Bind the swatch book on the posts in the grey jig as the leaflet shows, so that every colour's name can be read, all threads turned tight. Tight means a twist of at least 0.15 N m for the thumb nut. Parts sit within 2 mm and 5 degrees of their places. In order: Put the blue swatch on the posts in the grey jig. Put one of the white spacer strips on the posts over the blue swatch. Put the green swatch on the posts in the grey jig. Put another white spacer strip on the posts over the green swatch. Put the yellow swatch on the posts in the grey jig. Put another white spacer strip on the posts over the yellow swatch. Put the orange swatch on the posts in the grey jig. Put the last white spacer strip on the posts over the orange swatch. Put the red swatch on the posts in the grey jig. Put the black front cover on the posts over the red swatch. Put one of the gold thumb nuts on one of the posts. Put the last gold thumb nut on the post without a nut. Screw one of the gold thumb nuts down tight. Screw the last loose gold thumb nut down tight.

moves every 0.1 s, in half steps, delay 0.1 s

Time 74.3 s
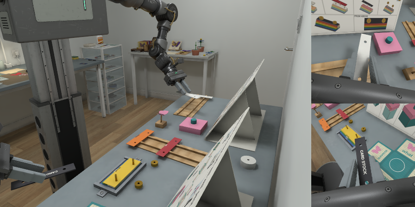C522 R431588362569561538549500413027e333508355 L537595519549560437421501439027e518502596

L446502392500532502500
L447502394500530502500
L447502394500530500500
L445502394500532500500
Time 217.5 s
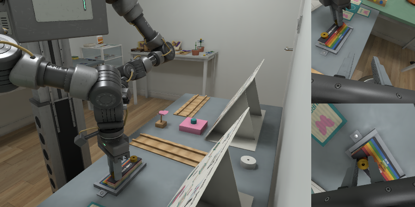C522 R468613390499600499442500581022e414523374 L453591444474558422405500531038e510550551

hold
R500500502500500500516
hold
hold
hold
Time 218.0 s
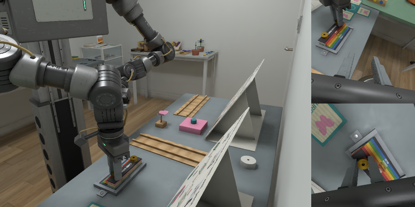C522 R468613390499600499442500581029e414523374 L453591444474558422405500531038e510550551

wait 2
R500500498
hold
R500498500
R500490500
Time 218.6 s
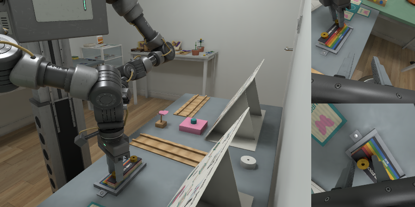C522 R468613390499600499442500581038e414523374 L453591444474558422405500531038e510550551

R500480500500502498522e501484488
R500462498498500496500e499466476
R498446496493496495500e500448466
R497436492487490490500e497438462
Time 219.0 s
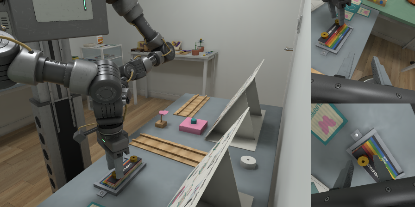C522 R468607390501600498442503581058e414516369 L453591444474557422405500531038e510550551

R495438491480484484500e495432460
R490442485477482481500e493430463
R481448480477482481500e485438464
R473458473477482481500
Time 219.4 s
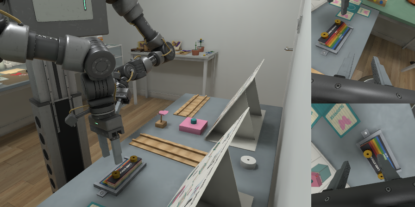C522 R466596388512598486435519574060e413505363 L453591445474557422405500531038e510550551

R466466468475482481500
R459474465475482481500
R457480465475482481500
R457486465475482479500
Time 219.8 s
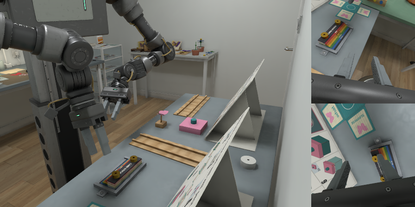C522 R459588381529591471431541559060e405500356 L453591444474557422405500531038e510550551

R457488465477482479500
R458492467480484482500e395508467
R458496469484486486500e382506474
R469500478489492491500e405508483
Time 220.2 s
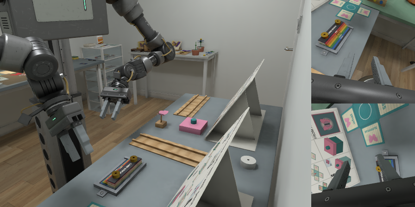C522 R450585374545580461431559542060e386502350 L453591445474557422405500531038e510550551

R480508486
hold
R502504500
hold
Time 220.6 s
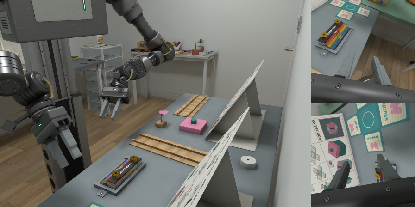C522 R445586371550577459432564536060e373503348 L453591444474558422405500531038e510549551

hold
hold
hold
hold
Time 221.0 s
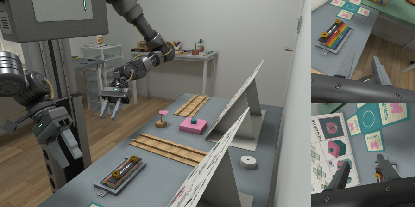C522 R445586371550577459432564537060e373503348 L453591444474558422405500531038e510549551

hold
hold
hold
hold
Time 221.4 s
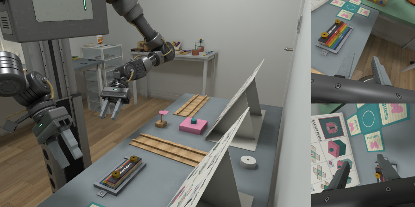C522 R445586371550577459432564537060e373503348 L453591444474557422405500531038e510549551

hold
hold
hold
hold
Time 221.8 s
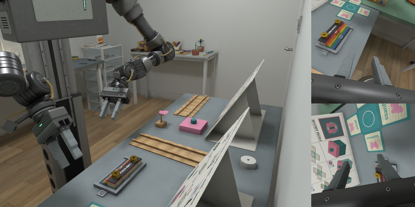C522 R445586371550577459432564537060e373503348 L453591444474557422405500531038e510549551

hold
hold
hold
hold
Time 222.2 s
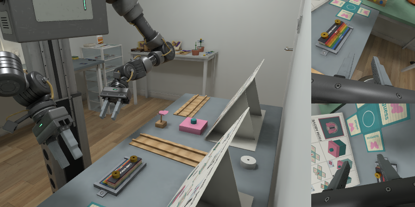C522 R445586371550577459432564537060e373503348 L453591444474557422405500531038e510549551

done
